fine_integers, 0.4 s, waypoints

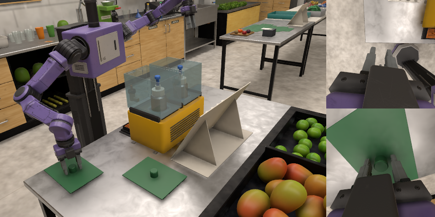R 308 -595 22, 0 0 -100, -52 -85 0, 48. L 474 428 427, 27 -12 -96, -40 -92 0, 26. Base. Camera 1039 -1212 718, -39 80 -45, 91 42 -4
30803,-59465,2214,-30198,8556,-7,4834,47402,42837,42689,29820,-6267,4465,2556,0,0,0

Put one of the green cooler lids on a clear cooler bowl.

30746,-59447,2139,-30202,8544,-18,834,47409,42838,42688,29812,-6266,4466,2556,-3,6,4
